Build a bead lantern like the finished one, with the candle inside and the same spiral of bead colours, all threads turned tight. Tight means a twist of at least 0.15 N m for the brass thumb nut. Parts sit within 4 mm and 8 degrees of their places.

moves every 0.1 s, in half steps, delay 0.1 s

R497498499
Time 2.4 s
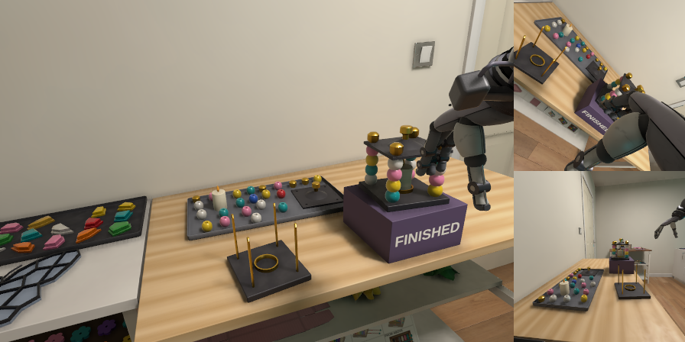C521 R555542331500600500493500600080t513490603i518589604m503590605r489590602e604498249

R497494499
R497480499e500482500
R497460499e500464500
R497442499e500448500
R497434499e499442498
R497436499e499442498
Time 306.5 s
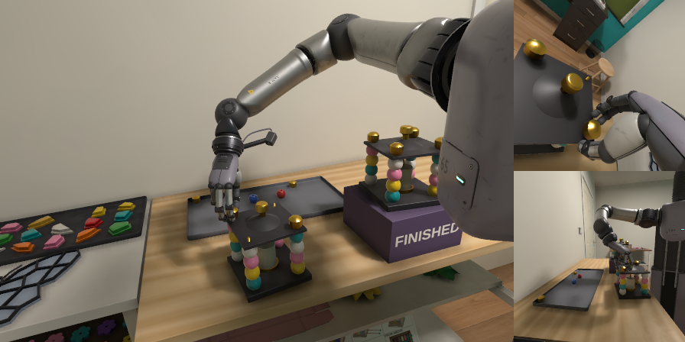C521 R482574383501600500482500402035t512516605i520563605m505563606r492534555e546497421

R499500496500372500500
R499498496498362501500
R501498496498360501500
R501498497500360500500
R501498497500360500500
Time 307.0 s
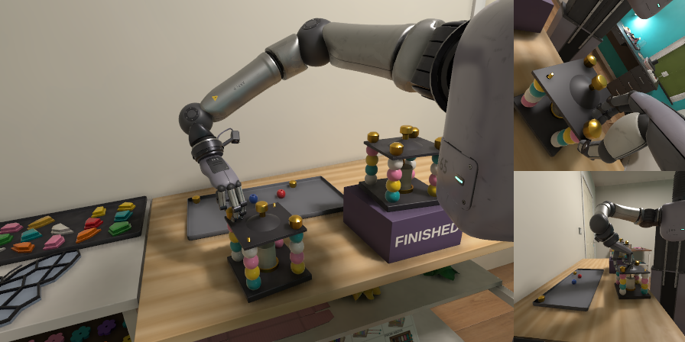C521 R482574383499600500566501425035t512516605i520563605m505563606r492534555e527499411

R501496497500360500500
R501498497499360498500
R501498497502360499500
R501498497502360499500
R501496497502360499500
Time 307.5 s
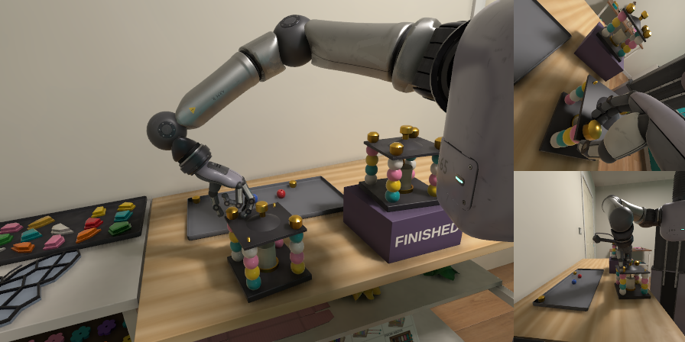C521 R482574383499600500599501514035t512516605i520563605m505563606r492534555e518496401

R501496497500360500500
R501498497500360500500
R501498497500360500500
R501498497500360500500
R501498497502360499500
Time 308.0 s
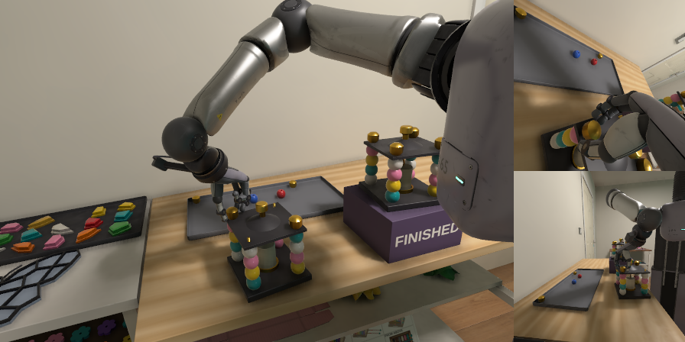C521 R482574383499600500542501591035t512516605i520563605m505563606r492534555e521489401

R501498497502360499500
R501498497500360500500
R501498497500360500500
R501498496500360500500e597496565
R501498496500368500500
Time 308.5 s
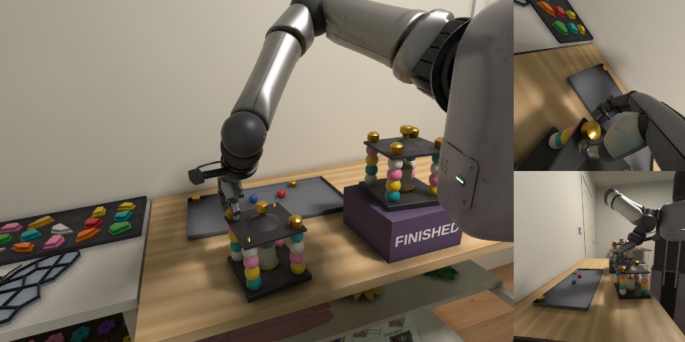C521 R482574384500600499447501585035t512516605i520563605m505563606r492534555e535484411

R501498496501406502500
hold
R501498496
R499498496
hold
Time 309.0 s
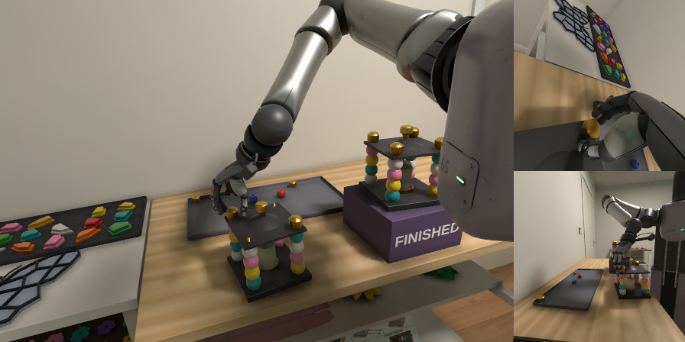C521 R482574383500600499412500548035t512516605i520563605m505563606r492534555e544485416

Rt500501500m500499500
Rt500510500i500491501m500490500
R499498498502504499500t500512500i500489501m500488500
R499498498502506499500t500505500i500489500m500494500
R499500498500506500500i499496499m500498499
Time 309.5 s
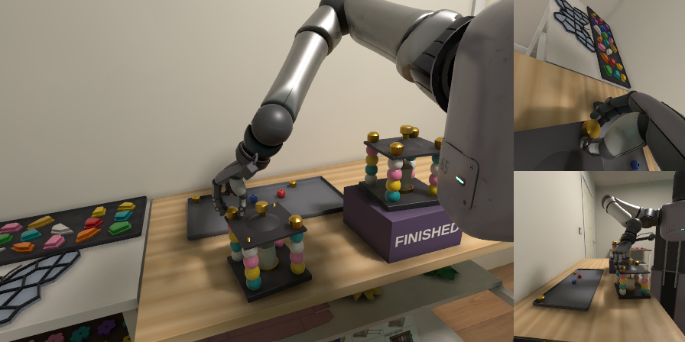C521 R482574383500600499413500549021t512522605i520557606m505555606r492534555e544485416

R499500498500510500500t501511497i499495498m500495497r500500499
R501500497500516500500t502519494i498492497m500491496r500500497
R501498497500532500500t503520493
R499498498500554500500t503520493i498491497m500491497
R500498500500572500500t503519494r500500498
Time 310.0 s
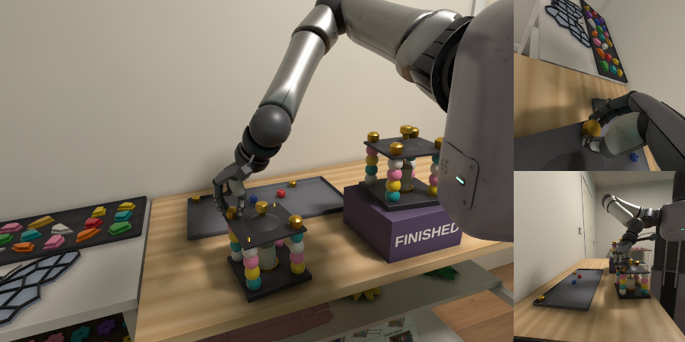C521 R482574383500600499420500560017t511524604i520554605m505553605r492534553e540484414

R500498500500582500500r500500498e440504465
R499498498500584500500r500500498
R501498497500584500500
R501498497502584499500t505521492i499490497m499491496r500500498
R501498497502586499500t506523492m499490496
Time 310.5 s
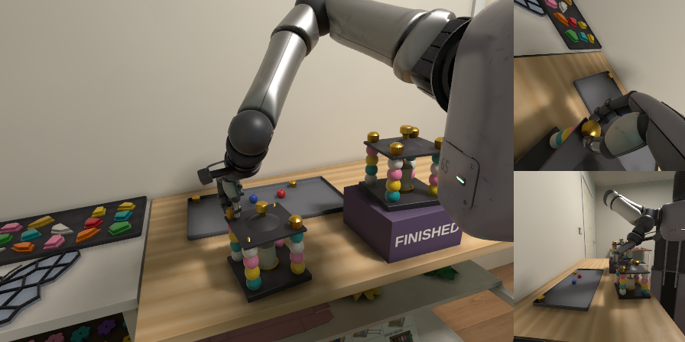C521 R482574383500600499464501593017t510524604i520553605m505553605r492534550e528485407

R501498497502586499500t507524491i499489497m499489496r500501498
R499498498500586500500t508525490i498489496m500489495
R499498498500574500500t509527489i497488496m500488495r500501499
R499498498500556500500r500501499
R499498498500540500500t509525490i497489496
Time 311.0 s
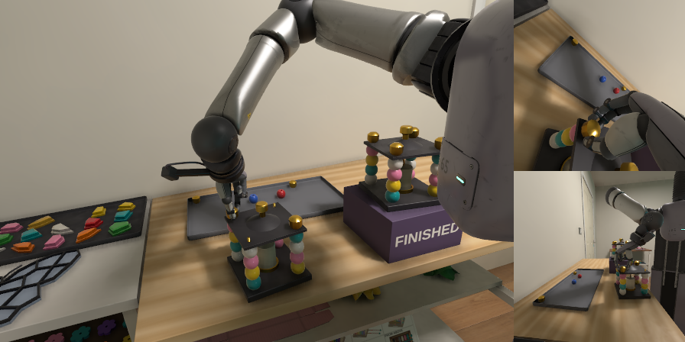C521 R482574383500600500521500598016t509524604i520553605m506553605r492535548e521488401

R499498498500532500500i498489496
R499498498500530500500t510523491i498490496m499489495
R500498500500530500500t510522492i498490497
R500498500500530500500m499490495
R500498500500528500500
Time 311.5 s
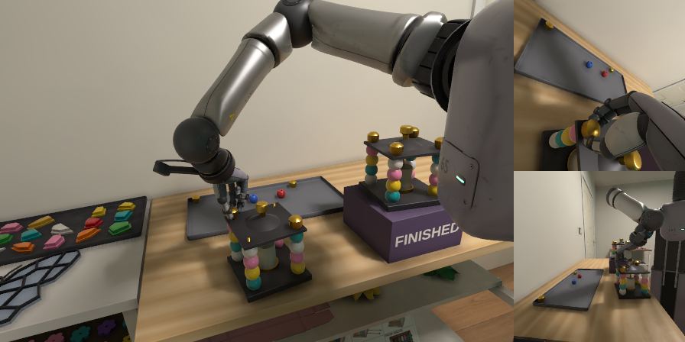C521 R482574383500600500543500590016t510524604i520553605m505553605r492536547e519489400

R500498500500528500500
R500498500501528502500
R500498500501528502500
R500498500500528500500
R500498500500530500500e497516503
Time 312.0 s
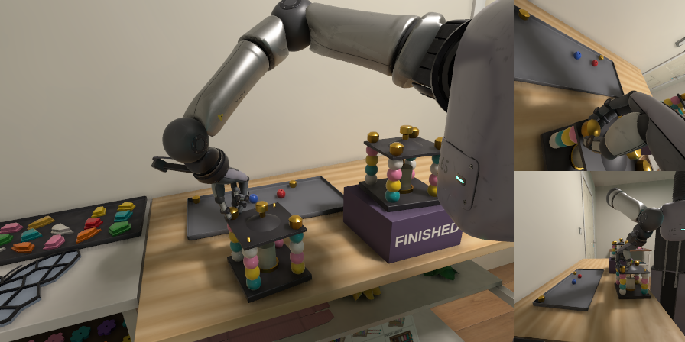C521 R482574383500600500560500580016t510524604i520553605m505553605r492536547e518491400

R500498500500530500500t511522492
R500498500500530500500
R500498500500528500500
R500498500500528500500
R501498497500496500500
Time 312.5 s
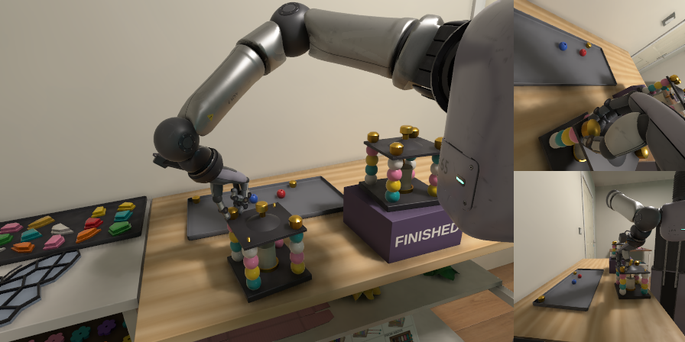C521 R482574383500600500574500568016t510524604i520553605m505553605r492536547e518493400

hold
hold
R500498500
hold
Rt507516495i499492498m500493498
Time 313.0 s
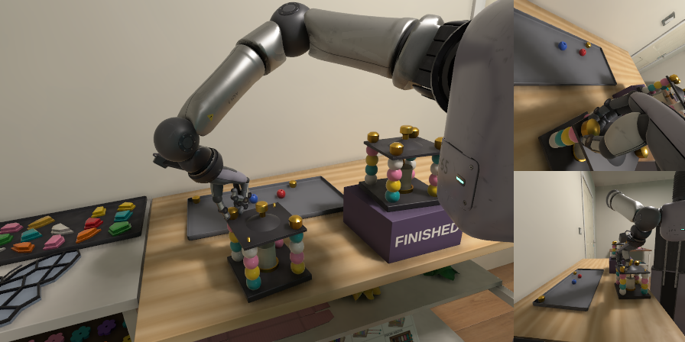C521 R482574383500600500572500569016t512524604i520554606m505553605r492536547e518493400

R500498500500496500500t502505499i500498499m500498499
R500498500500492500500t500499500i500501500m500501500
R500500500500490500500t500498500i499502500m500502500
R500494500500490500500t501497500i499503500m500503500
R504474505500492500500t501496500i500505500m500505500
